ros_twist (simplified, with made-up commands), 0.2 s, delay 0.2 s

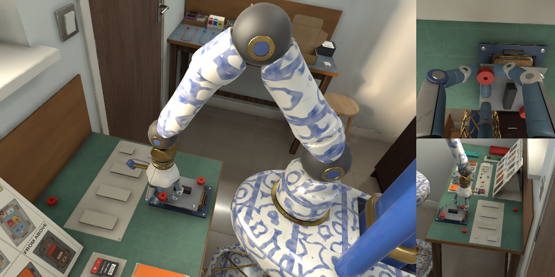R 435 83 48, 0 0 -100, -31 -95 0, 30, tips 0 -23 146, 19 12 147, -20 12 146. Base. Camera 213 526 737, 18 -72 -66, -93 -35 13

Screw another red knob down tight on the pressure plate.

twist: {linear: {x: -0.001, y: 0.002, z: 0.003}, angular: {x: 0.00, y: 0.00, z: 1.98}}
gripper: {position: 0.033}
thumb: {thumb_x: 0.000, thumb_y: -0.006, thumb_z: 0.000}
index: {index_x: 0.000, index_y: 0.000, index_z: 0.000}
middle: {middle_x: 0.000, middle_y: 0.000, middle_z: 0.000}
cmd_vel: {linear: {x: 0.000, y: 0.000}, angular: {z: 0.00}}
